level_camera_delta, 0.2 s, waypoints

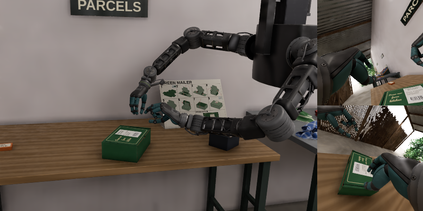R -91 430 1523, -6 98 -18, -52 -18 -84, 35, tips 15 22 124, 23 71 125, 6 72 125, -10 40 66. L -31 388 1306, -89 40 21, 43 90 10, 19, tips 15 -23 124, 15 -70 125, 6 -44 74, -10 -41 66. Base. Camera 597, 1 25 97, 100 -3 0

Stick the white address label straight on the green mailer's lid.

R505509473502505498493t500504500i500495500m500495500r500500500 L500500499500500500501t500500500i500500500m500500500r500500500 B500500500
